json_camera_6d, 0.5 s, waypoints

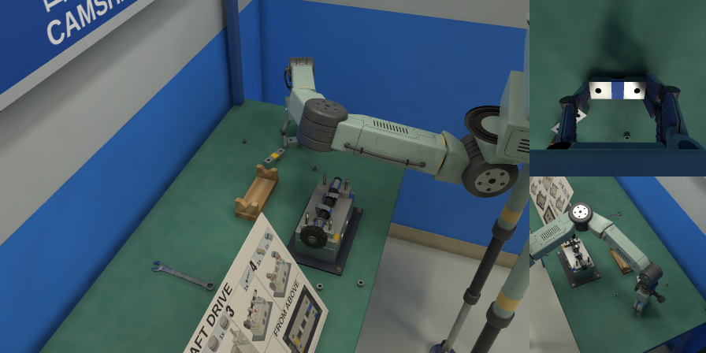R 109 -115 1511, 3 75 67, 99 -12 9, 79. Base. Camera 945, -3 -74 -67
{"arm": {"position": [0.109, -0.115, 1.511], "rotation": [-0.145, -0.656, 0.741, 0.989, -0.118, 0.089], "gripper": 0.079}, "base": [0.000, 0.000, 0.000]}

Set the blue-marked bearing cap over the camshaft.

{"arm": {"position": [0.115, -0.141, 1.439], "rotation": [-0.034, -0.667, 0.745, 0.999, -0.042, 0.007], "gripper": 0.068}, "base": [0.000, 0.000, 0.000]}
